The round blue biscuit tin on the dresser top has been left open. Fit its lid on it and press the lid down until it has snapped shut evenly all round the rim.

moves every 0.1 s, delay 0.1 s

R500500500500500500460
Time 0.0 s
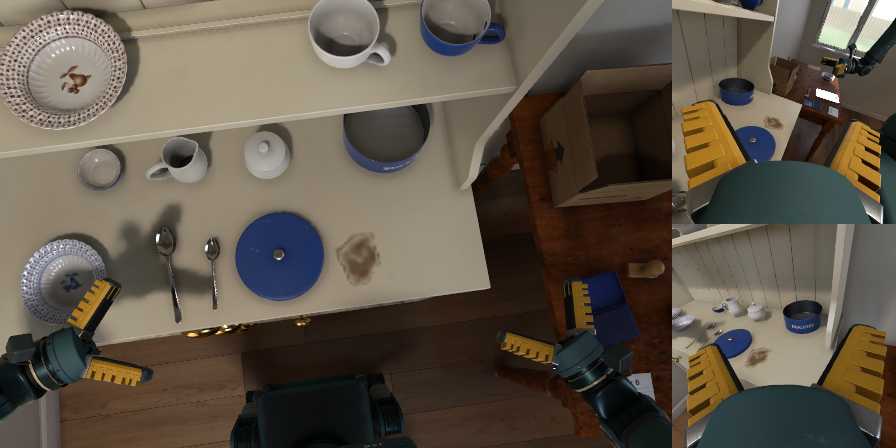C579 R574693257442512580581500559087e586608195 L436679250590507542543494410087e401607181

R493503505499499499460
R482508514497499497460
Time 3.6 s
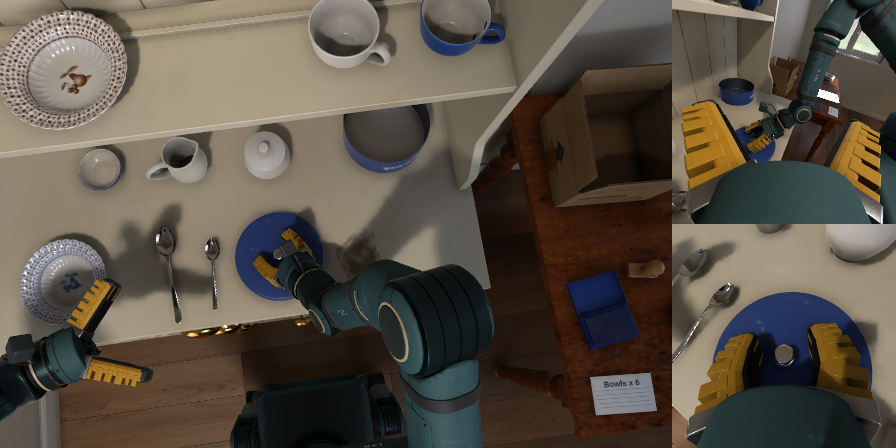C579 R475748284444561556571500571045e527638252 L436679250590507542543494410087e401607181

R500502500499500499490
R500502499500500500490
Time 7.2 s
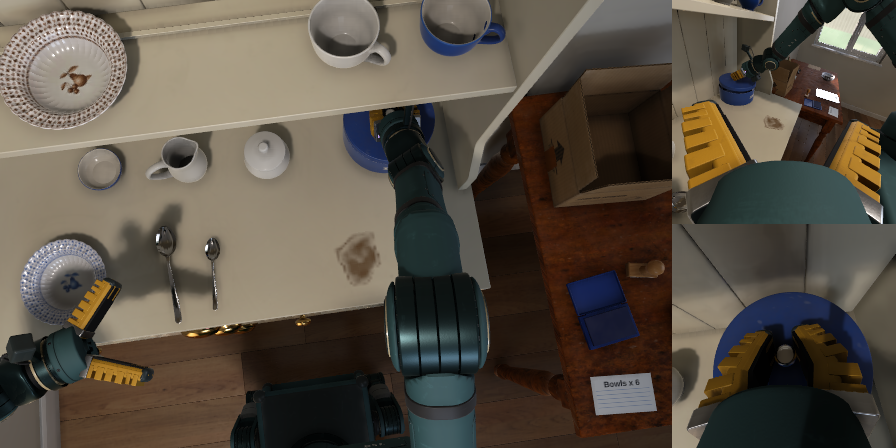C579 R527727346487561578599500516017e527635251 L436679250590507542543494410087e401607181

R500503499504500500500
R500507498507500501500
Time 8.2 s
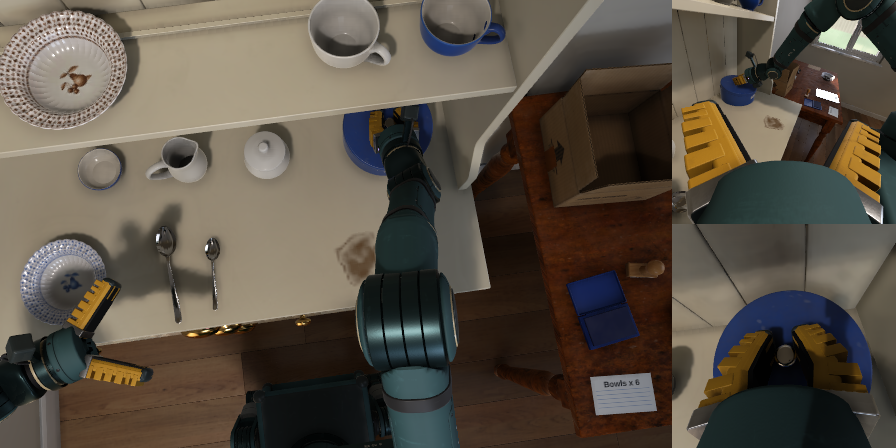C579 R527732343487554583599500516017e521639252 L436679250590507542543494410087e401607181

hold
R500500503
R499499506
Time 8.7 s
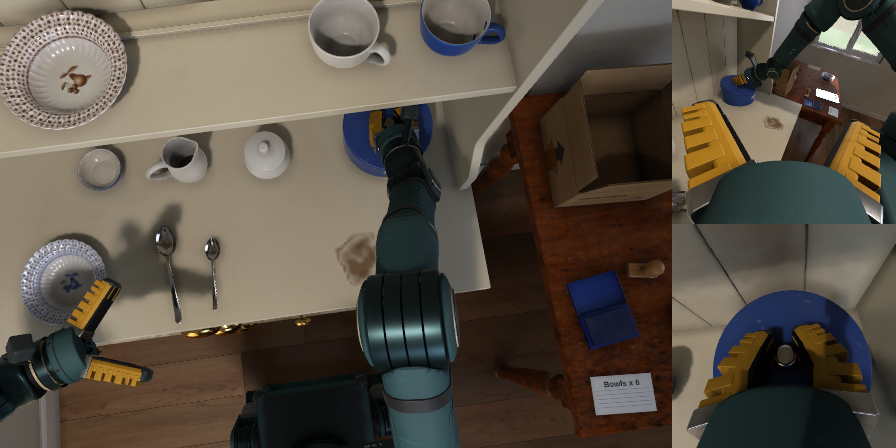C579 R527732344487555583599500516017e521640252 L436679250590507542543494410087e401607181

R499505502492500499500
R500504502493500498500
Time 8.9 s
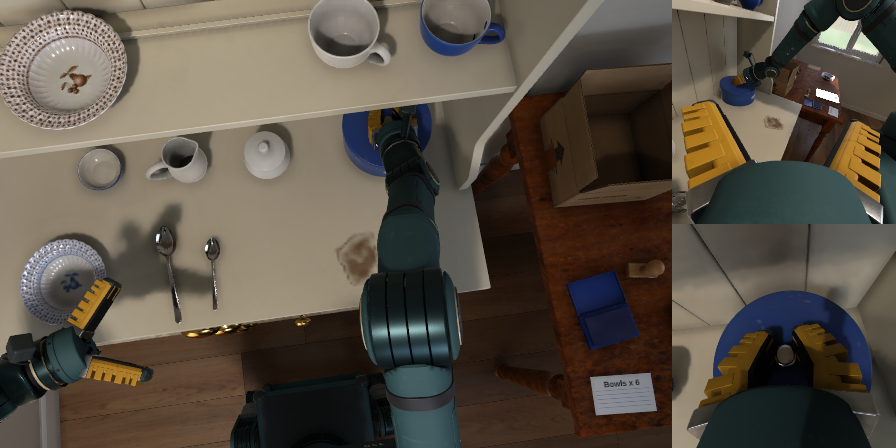C579 R527733345488558580599499516017e522640252 L436679250590507542543494410087e401607181

hold
R500500500499500500500
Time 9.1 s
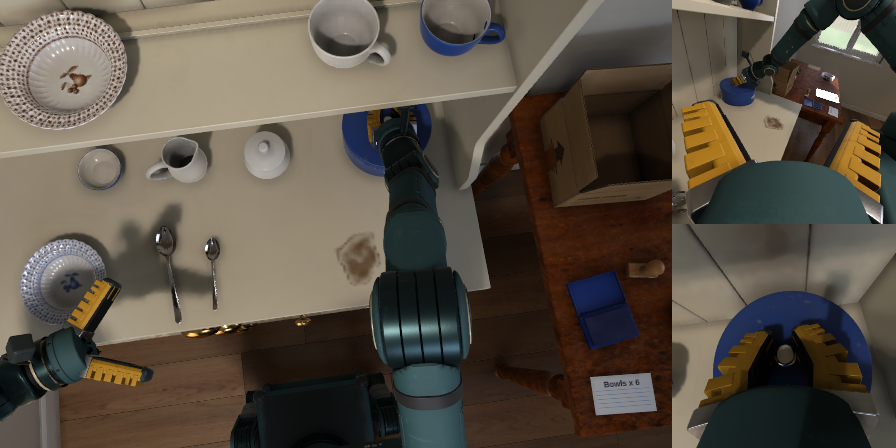C579 R527734345488563577599499516017e524640253 L436679250590507542543494410087e401607181

R500501500499500500500
hold
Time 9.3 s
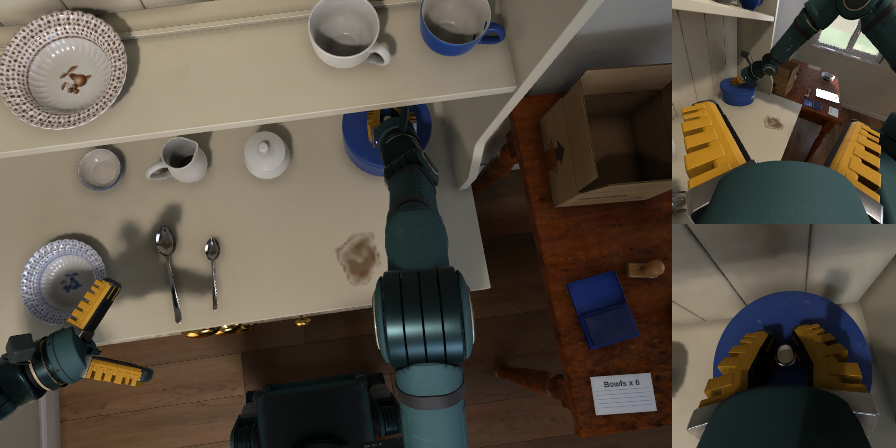C579 R527734346488563576599499516017e525639253 L436679250590507542543494410087e401607181

hold
R500505500
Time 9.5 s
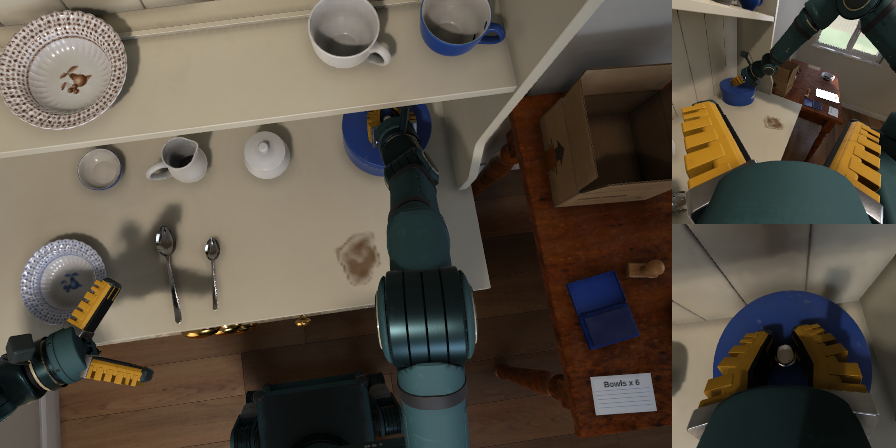C579 R527734346488564576599499516017e525639253 L436679250590507542543494410087e401607181

R500510500499500499500
R500515499498500499500
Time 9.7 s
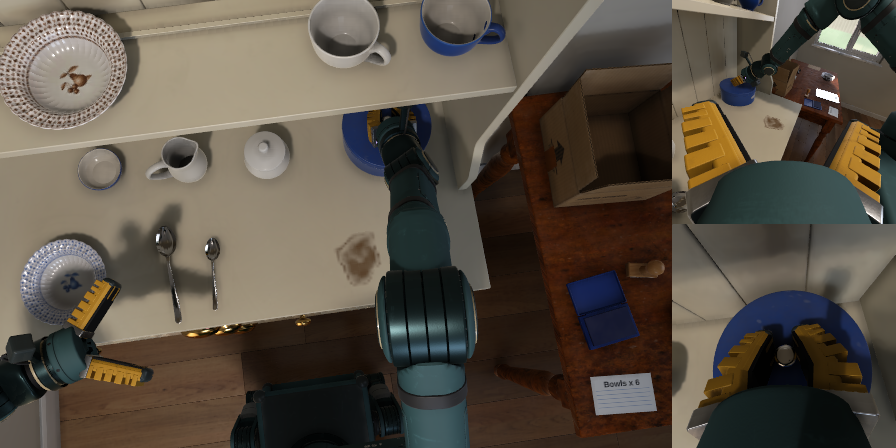C579 R527734346488564576599499516017e525640253 L436679250590507542543494410087e401607181

R500519499
R500522500497500499500
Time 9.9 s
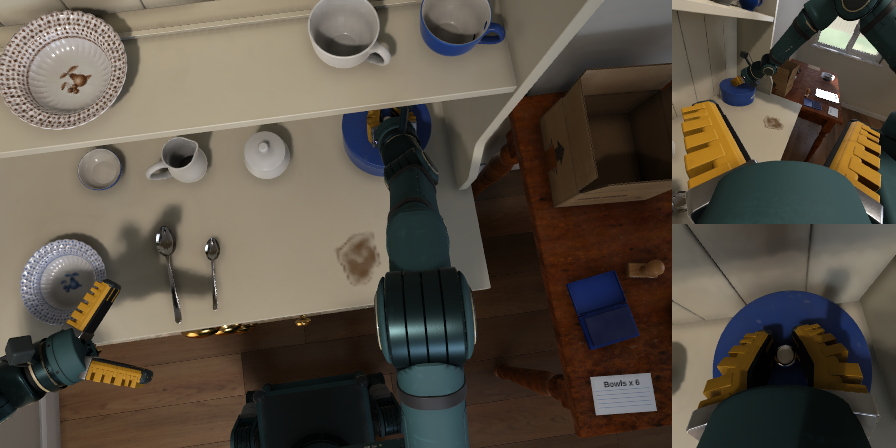C579 R527734346488564576599499516017e525640253 L436679249590507542543494410087e401607181

R500524500
hold
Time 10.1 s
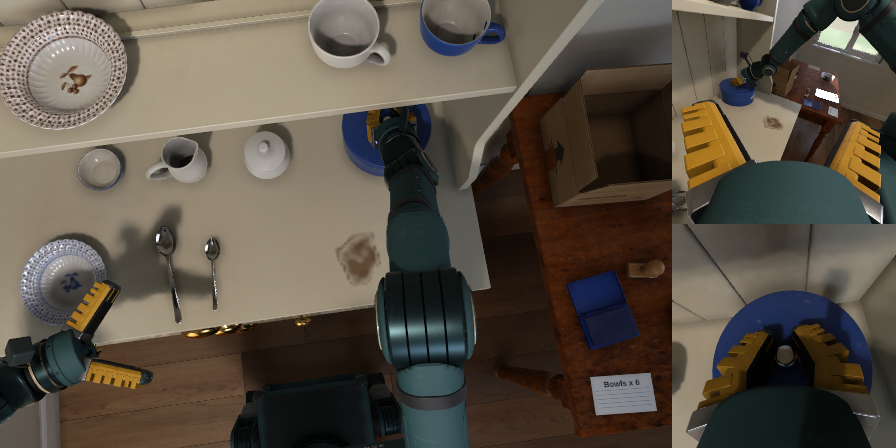C579 R527734346488564576599499516017e526641254 L436679249590507542543494410087e401607181

hold
R500518499
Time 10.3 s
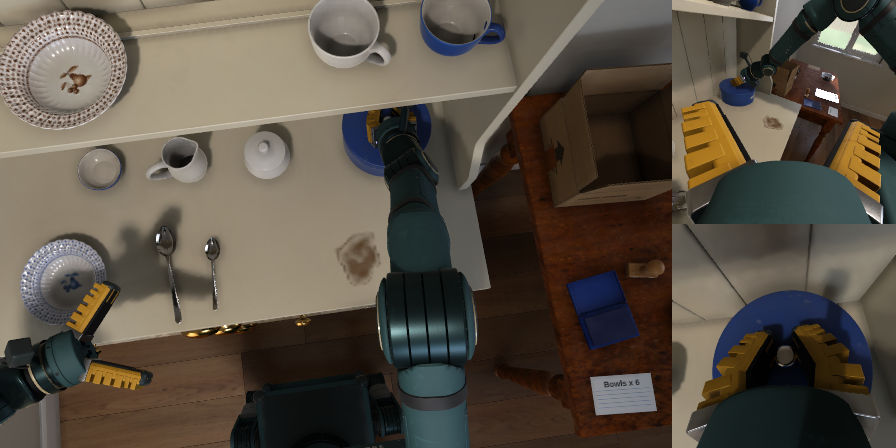C579 R527734346488564576599499516017e526641254 L436679249590507542543494410087e401607181

R500512499498500499500
R500506500499500499500
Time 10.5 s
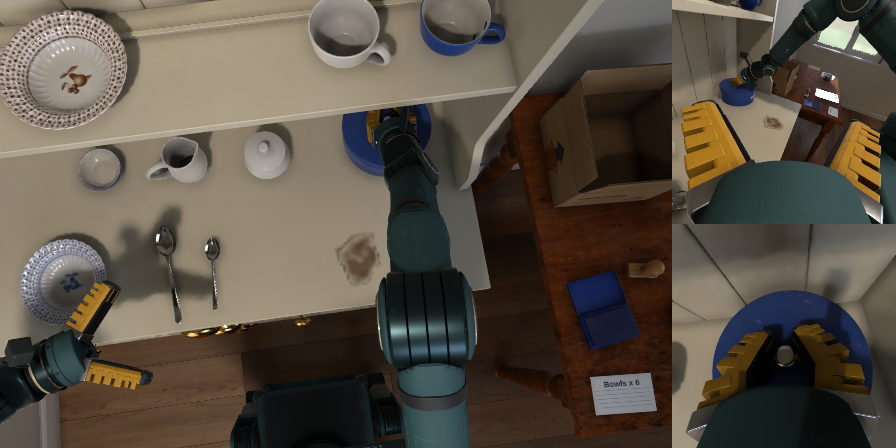C579 R527734346488564576599499516017e526641253 L436679249590507542543494410087e401607181

R500500500500500499500
R500495500
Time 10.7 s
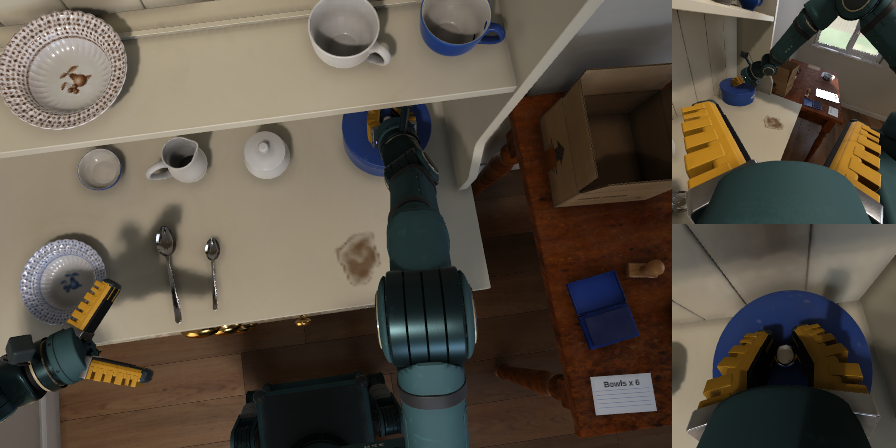C579 R527734346488564576599499516017e525640253 L436679250590507542543494410087e401607181

R500492500
R500492500
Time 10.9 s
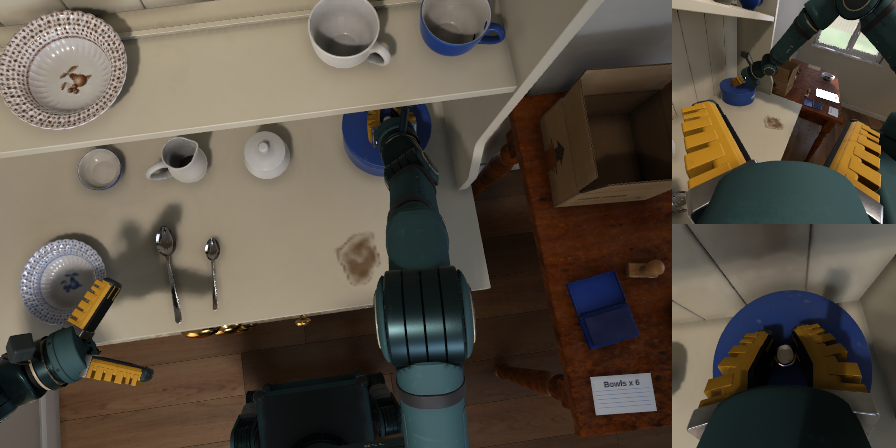C579 R527734346489564576599499516017e525639253 L436679250590507542543494410087e401607181

hold
hold
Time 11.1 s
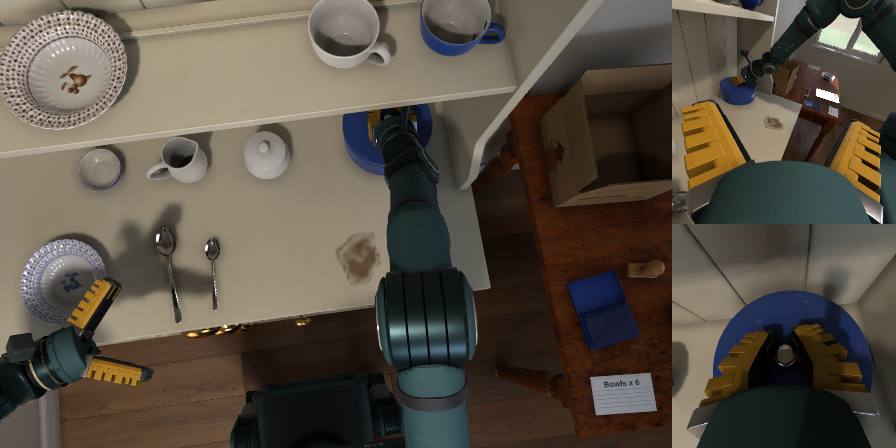C579 R527733346489564576599498516017e525638252 L436679250590507542543494410087e401607181

hold
R500502499
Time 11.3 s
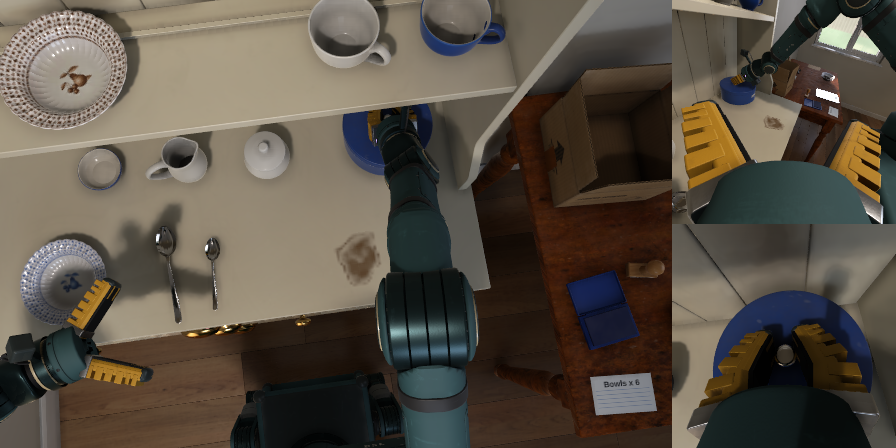C579 R527732346489564576599499516017e525638252 L436679250590507542543494410087e401607181

R500504499
R500505500
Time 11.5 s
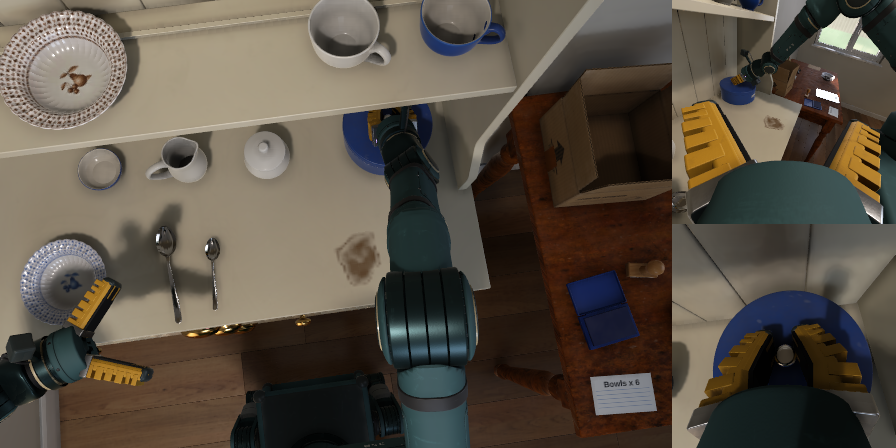C579 R527733346489564576599499516017e525639252 L436679250590507542543494410087e401607181

R500502500500500501529
R500501499
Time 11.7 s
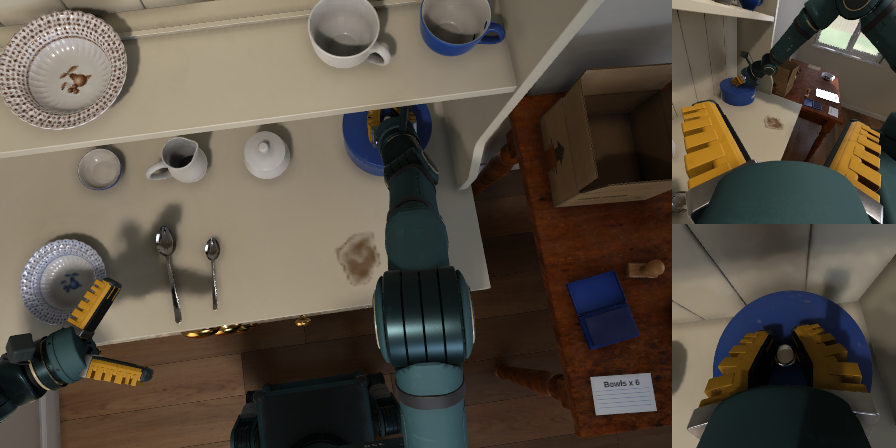C579 R527734346489564576599499516017e525640253 L436679250590507542543494410087e401607181

hold
hold
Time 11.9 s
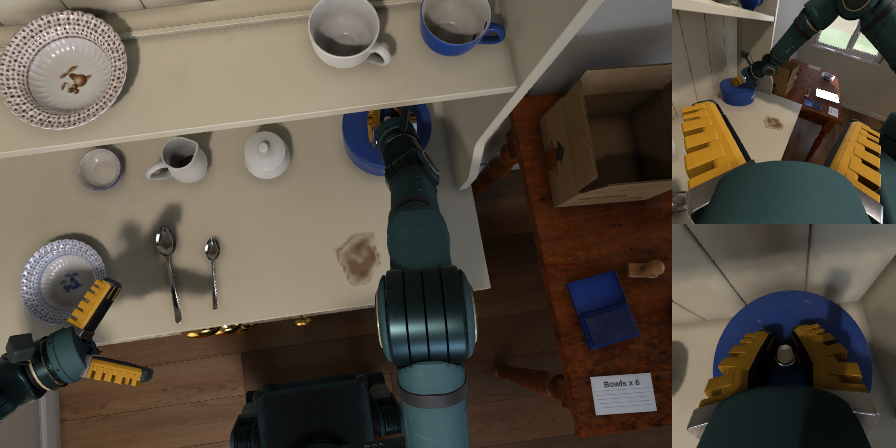C579 R527734346488563576599500516021e525640253 L436679250590507542543494410087e401607181

hold
R500501500
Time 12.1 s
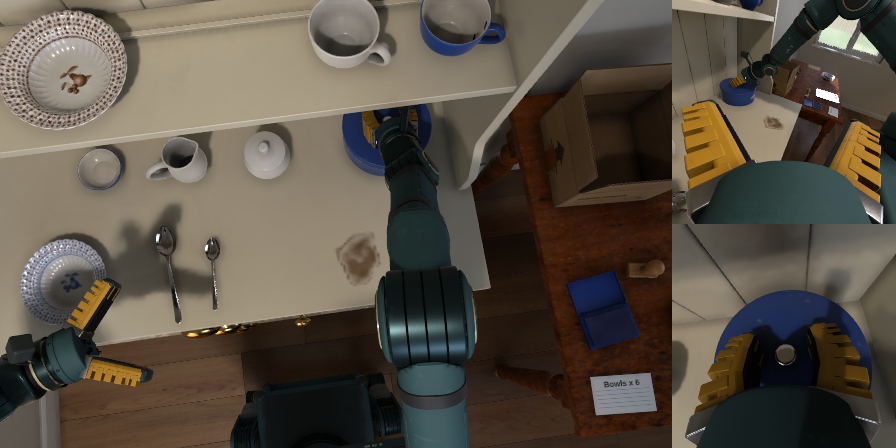C579 R527734345488564576599499516045e525640253 L436679250590507542543494410087e401607181

R500499499
R501492495
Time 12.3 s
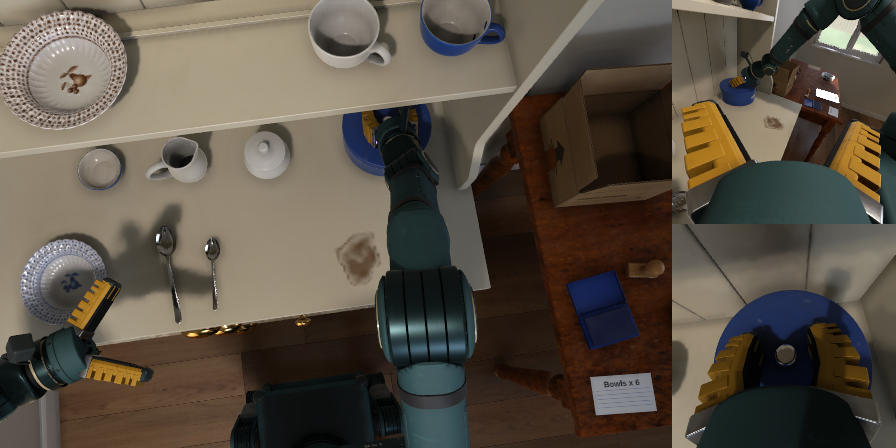C579 R527734345488564576599499516045e525640253 L436679250590507542543494410087e401607181

R502482490
R503474480
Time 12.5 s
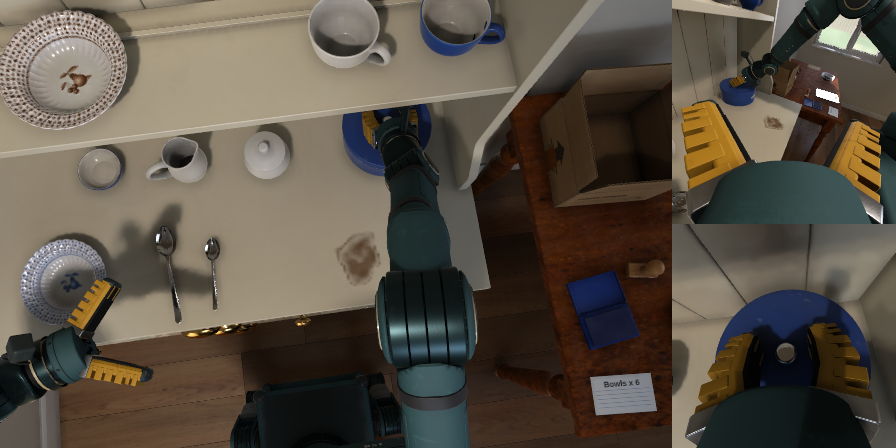C579 R527733345488564576599499516045e525638252 L436679250590507542543494410087e401607181

R504470469
R506471460
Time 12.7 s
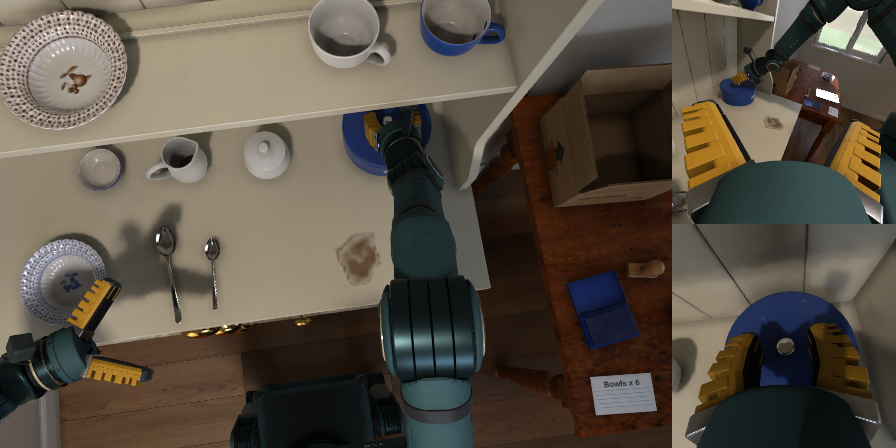C579 R527728341488564576599499516045e526633249 L436679250590507542543494410087e401607181

R506475455
R507477453e492467468
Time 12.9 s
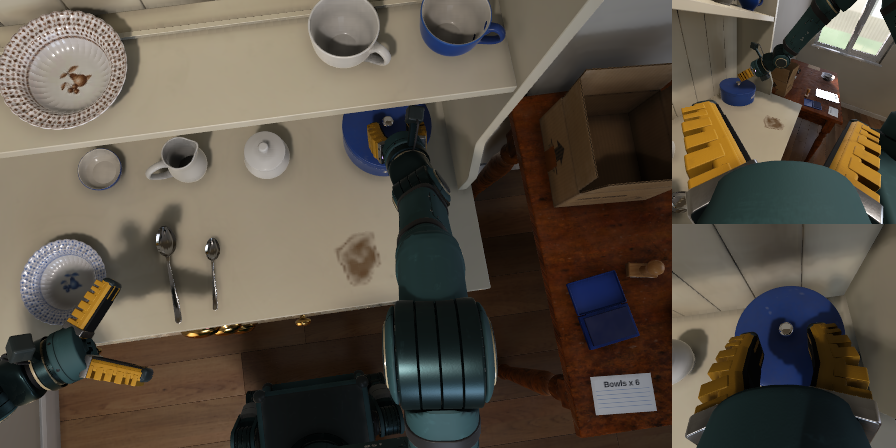C579 R529721332488564576599499516045e526624243 L436679250590507542543494410087e401607181

R507478454e493471467
R505480459e500474470
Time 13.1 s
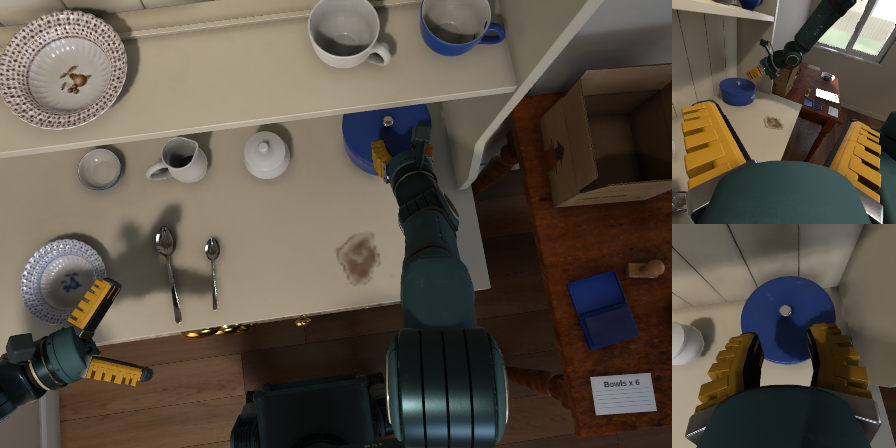C579 R530716322488564576599499516045e525617236 L436679250590507542543494410087e401607181

R505485467e505479475
R504492481e504488485
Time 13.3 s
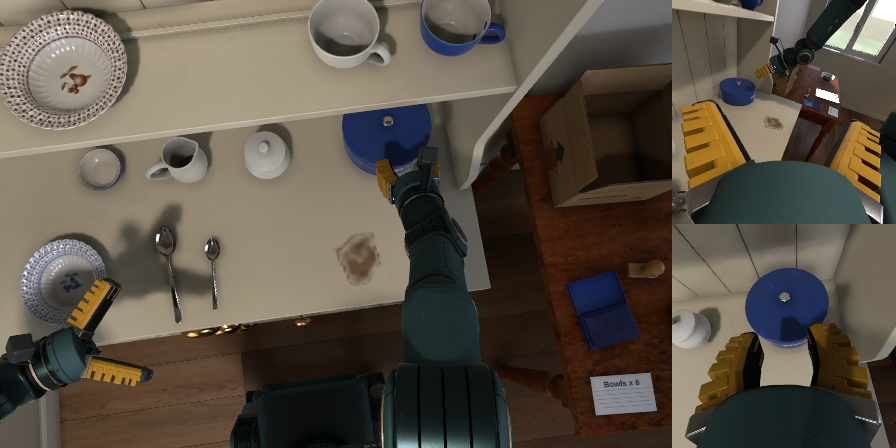C579 R531712313488564576599499516045e524611229 L436679250590507542543494410087e401607181

R501498494e502496495
Re500500499
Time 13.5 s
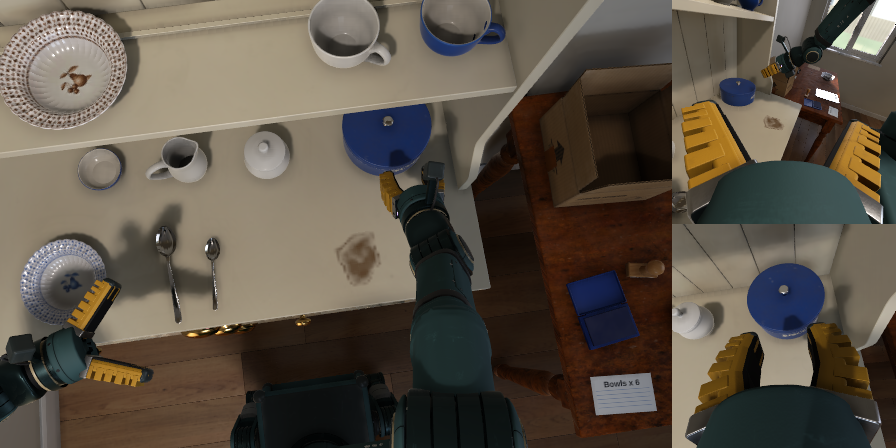C579 R532709308488564576599499516045e525609226 L436679250590507542543494410087e401607181

hold
hold
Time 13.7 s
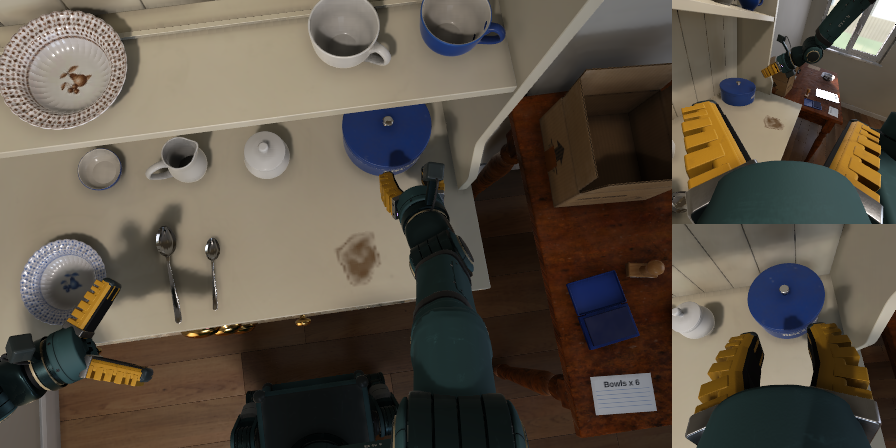C579 R532709309488564576599499516045e525608225 L436679250590507542543494410087e401607181

hold
R500500500
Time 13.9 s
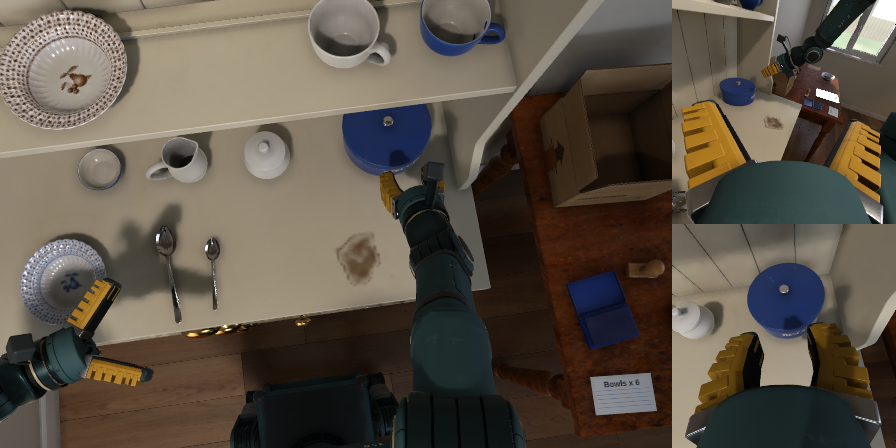C579 R532709308488564576599499516045e525609225 L436679250590507542543494410087e401607181

hold
hold
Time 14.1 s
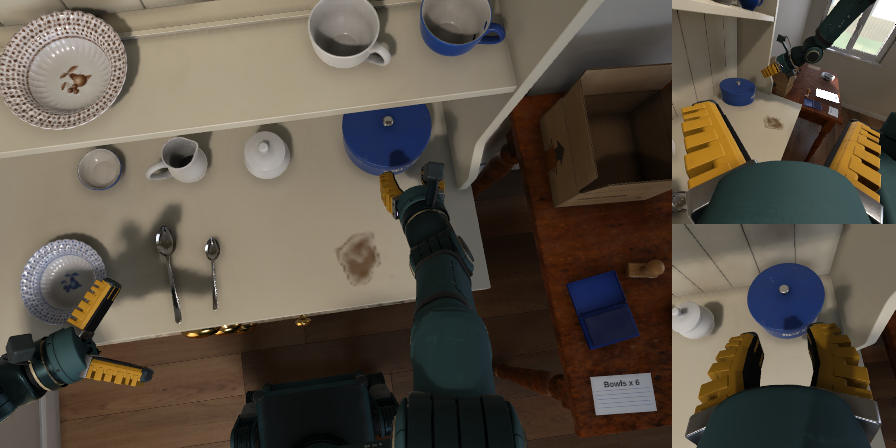C579 R532709309488564576599499516045e525609225 L436679250590507542543494410087e401607181

hold
hold
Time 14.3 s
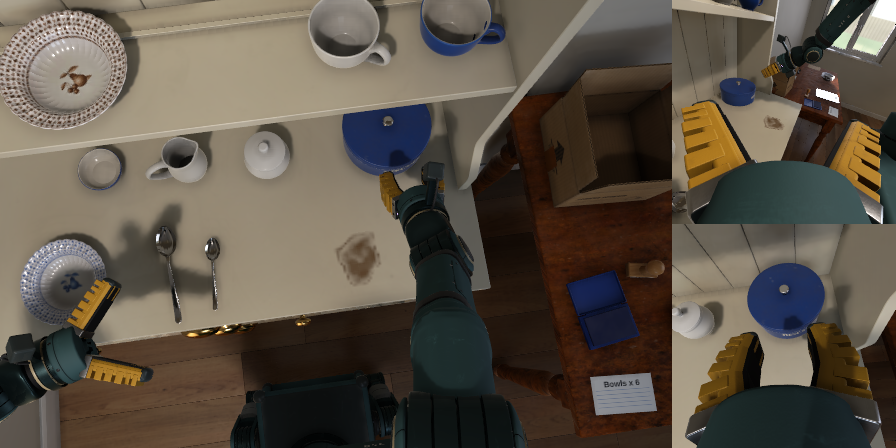C579 R532709308488564576599499516045e525609225 L436679250590507542543494410087e401607181

hold
hold
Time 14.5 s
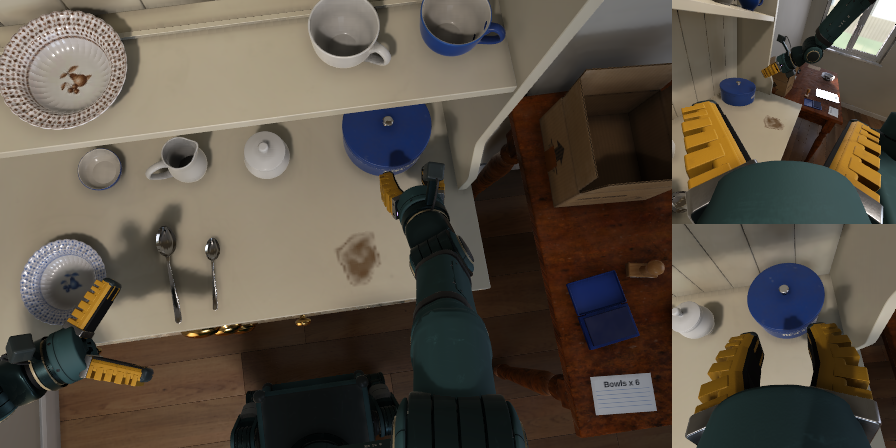C579 R532709308488564576599499516045e525609225 L436679250590507542543494410087e401607181

hold
hold
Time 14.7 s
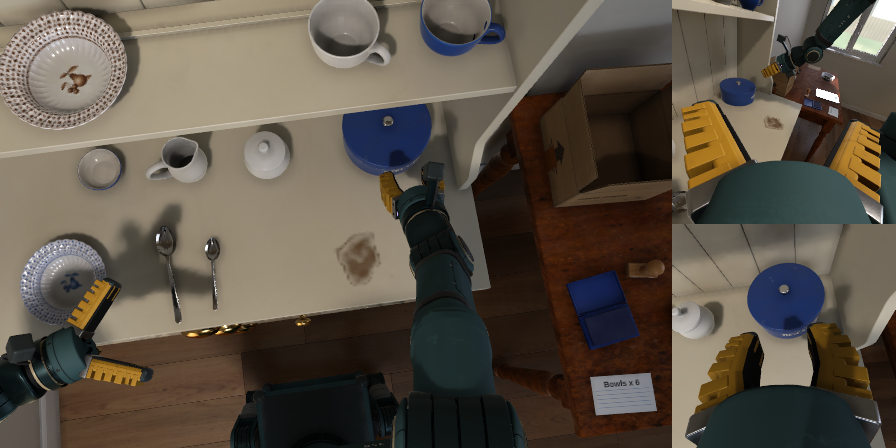C579 R532709308488564576599499516045e525609225 L436679250590507542543494410087e401607181

done
